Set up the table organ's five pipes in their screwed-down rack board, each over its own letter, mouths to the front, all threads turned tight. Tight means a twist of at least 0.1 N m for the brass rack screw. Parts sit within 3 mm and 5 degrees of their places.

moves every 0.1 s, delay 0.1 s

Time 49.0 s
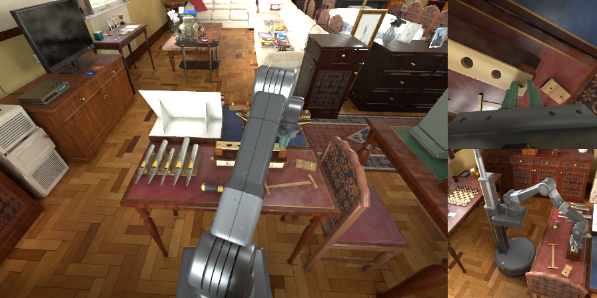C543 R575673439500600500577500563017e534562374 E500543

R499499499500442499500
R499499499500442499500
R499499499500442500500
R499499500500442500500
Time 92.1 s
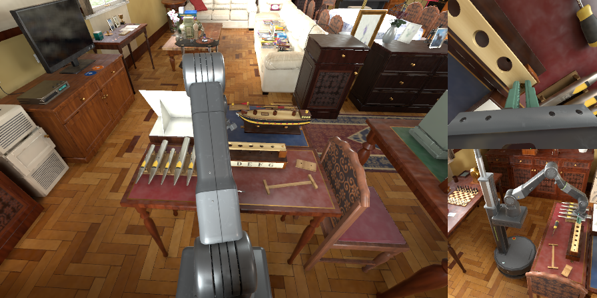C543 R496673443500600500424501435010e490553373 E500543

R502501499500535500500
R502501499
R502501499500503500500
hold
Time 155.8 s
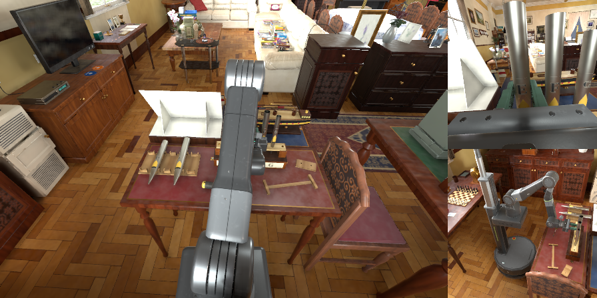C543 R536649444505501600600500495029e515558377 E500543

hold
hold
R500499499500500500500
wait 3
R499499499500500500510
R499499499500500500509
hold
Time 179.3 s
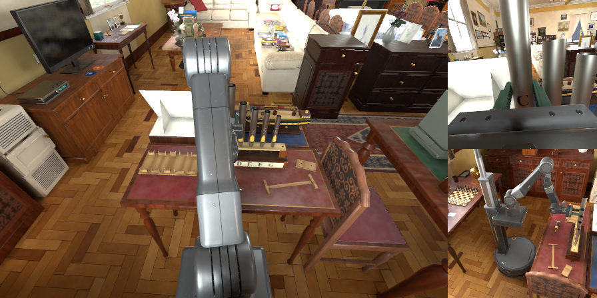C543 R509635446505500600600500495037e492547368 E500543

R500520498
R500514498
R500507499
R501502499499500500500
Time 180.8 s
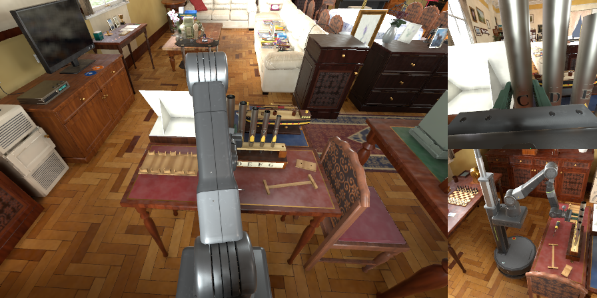C543 R509645445505502600600500495037e491553373 E500543

R501500499
hold
hold
hold
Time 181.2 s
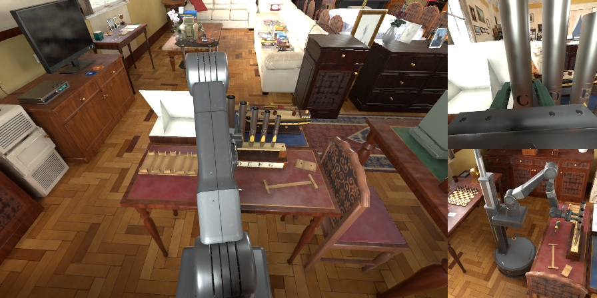C543 R509645445505503600600500495045e492553373 E500543

hold
hold
R499499495
R499499491
R499498484
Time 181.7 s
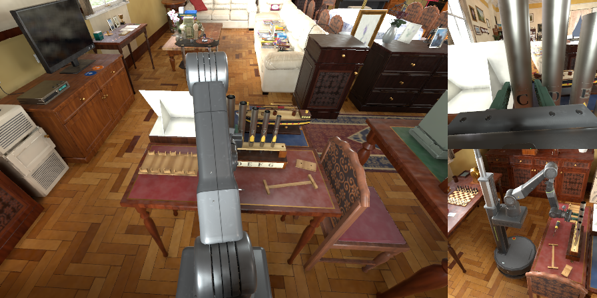C543 R509645444505503600600500495045e491552373 E500543

R499498477501500500532
R499498471
R499497467
R498494465
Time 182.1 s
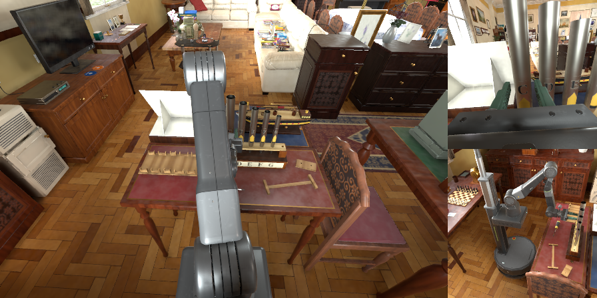C543 R509645433505502600600500495054e489551372 E500543

R498492465
R498491469500500500500
R499490475
R500492483
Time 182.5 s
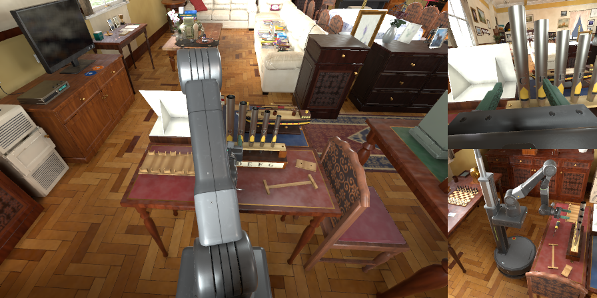C543 R508641419505503600600500495077e487548369 E500543

R500495489
R500497494
hold
hold
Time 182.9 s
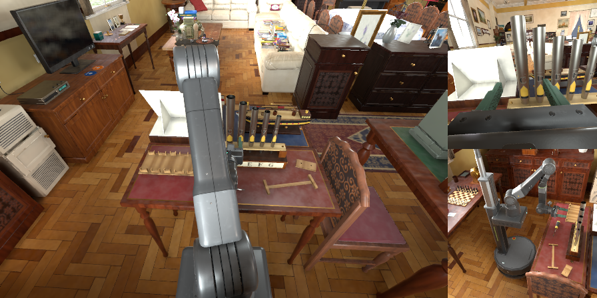C543 R508639415505502600600500495077e486547368 E500543

hold
hold
hold
hold
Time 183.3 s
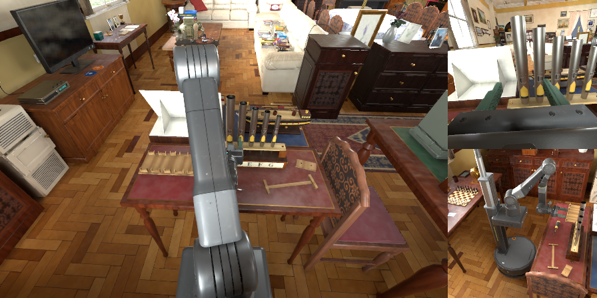C543 R508639415505502600600500495077e486548368 E500543

hold
hold
hold
hold
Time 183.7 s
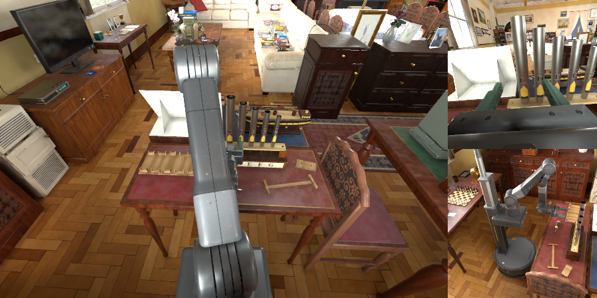C543 R508639416505502600600500495077e486548368 E500543

done
